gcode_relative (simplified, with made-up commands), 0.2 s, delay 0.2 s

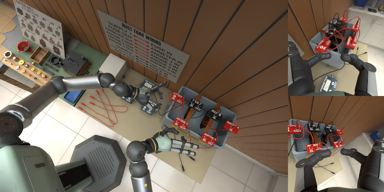R 668 -113 1161, 88 -19 -44, 11 -81 57, 22, tips 0 -21 129, 23 101 131, 0 19 131, -23 95 135. L 694 79 1069, 68 -60 -42, -65 -76 2, 22, tips 0 21 129, 23 -102 130, 0 -19 131, -23 -101 131. Base. Camera 507 -64 1969, 13 23 -96, 86 -50 -1

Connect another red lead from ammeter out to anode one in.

T1 G91 G1 X-0.9 Y0.4 Z0.9 A0.0 B0.0 C0.0 S21.5
T2 G91 G1 X-1.0 Y0.6 Z0.6 A0.0 B0.0 C0.0 S21.4
M100 (base) -29.9 10.6 4.7
